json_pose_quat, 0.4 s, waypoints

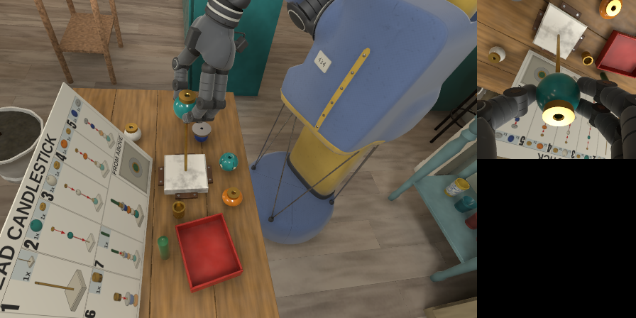R 661 12 269, 34 0 -94, 0 100 0, 46, tips 0 -34 176, 15 34 178, -15 34 178. Camera 862 399 663, -44 -44 -79, -82 54 16
{"arm": {"position": [0.661, 0.012, 0.269], "rotation": [0.173, -0.001, 0.985, 0.000], "gripper": 0.046, "thumb": [0.000, -0.034, 0.176], "index": [0.015, 0.034, 0.178], "middle": [-0.015, 0.034, 0.178]}}

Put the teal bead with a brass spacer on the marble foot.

{"arm": {"position": [0.661, 0.012, 0.261], "rotation": [0.173, 0.003, 0.985, -0.001], "gripper": 0.031, "thumb": [0.000, -0.023, 0.173], "index": [0.015, 0.025, 0.176], "middle": [-0.015, 0.025, 0.176]}}
